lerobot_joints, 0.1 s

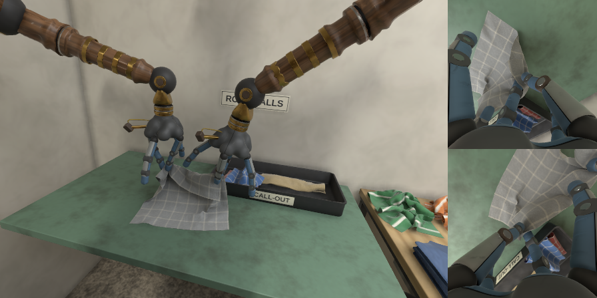R joints 29 95 -128 111 81 -38 84, 571 -34 139, 1 26 -96, 100 -1 1, 0, tips 0 -7 182, 115 0 177, 0 13 183, -116 0 177. L joints 43 82 -115 110 73 -70 -22, 590 164 139, 0 0 -100, 6 100 0, 0, tips 0 11 182, 115 0 177, 1 -8 183, -115 0 177. Torso joints 479. Base. Camera -42 -196 485, 90 22 -36, 26 -96 6
{"right_j1.pos": 28.7, "right_j2.pos": 94.9, "right_j3.pos": -128.1, "right_j4.pos": 111.1, "right_j5.pos": 80.6, "right_j6.pos": -37.5, "right_j7.pos": 84.4, "right_grip.pos": 0, "right_thumb_x.pos": 0.0, "right_thumb_y.pos": -6.8, "right_thumb_z.pos": 181.8, "right_index_x.pos": 115.3, "right_index_y.pos": 0.0, "right_index_z.pos": 177.2, "right_middle_x.pos": 0.1, "right_middle_y.pos": 12.6, "right_middle_z.pos": 183.4, "right_ring_x.pos": -115.6, "right_ring_y.pos": 0.0, "right_ring_z.pos": 177.3, "left_j1.pos": 43.4, "left_j2.pos": 81.8, "left_j3.pos": -114.6, "left_j4.pos": 110.2, "left_j5.pos": 72.8, "left_j6.pos": -70.4, "left_j7.pos": -21.8, "left_grip.pos": 0, "left_thumb_x.pos": 0.0, "left_thumb_y.pos": 10.6, "left_thumb_z.pos": 182.3, "left_index_x.pos": 115.2, "left_index_y.pos": 0.2, "left_index_z.pos": 177.1, "left_middle_x.pos": 0.8, "left_middle_y.pos": -7.7, "left_middle_z.pos": 182.8, "left_ring_x.pos": -115.3, "left_ring_y.pos": 0.1, "left_ring_z.pos": 177.0, "t1.pos": 478.7, "forward.pos": 0.0, "left.pos": 0.0, "turn_left.pos": 0.0}

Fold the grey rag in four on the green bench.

{"right_j1.pos": 28.1, "right_j2.pos": 93.5, "right_j3.pos": -128.1, "right_j4.pos": 108.0, "right_j5.pos": 81.8, "right_j6.pos": -37.6, "right_j7.pos": 82.6, "right_grip.pos": 0, "right_thumb_x.pos": 0.0, "right_thumb_y.pos": 8.1, "right_thumb_z.pos": 173.8, "right_index_x.pos": 115.7, "right_index_y.pos": 0.0, "right_index_z.pos": 177.2, "right_middle_x.pos": 0.2, "right_middle_y.pos": -12.2, "right_middle_z.pos": 169.5, "right_ring_x.pos": -115.4, "right_ring_y.pos": 0.0, "right_ring_z.pos": 177.4, "left_j1.pos": 42.1, "left_j2.pos": 81.1, "left_j3.pos": -114.5, "left_j4.pos": 106.4, "left_j5.pos": 73.1, "left_j6.pos": -69.5, "left_j7.pos": -24.0, "left_grip.pos": 0, "left_thumb_x.pos": 0.0, "left_thumb_y.pos": -7.5, "left_thumb_z.pos": 172.3, "left_index_x.pos": 115.9, "left_index_y.pos": 0.2, "left_index_z.pos": 176.9, "left_middle_x.pos": -0.4, "left_middle_y.pos": 16.0, "left_middle_z.pos": 170.1, "left_ring_x.pos": -115.9, "left_ring_y.pos": 0.1, "left_ring_z.pos": 177.3, "t1.pos": 478.2, "forward.pos": 0.0, "left.pos": 0.0, "turn_left.pos": 0.0}
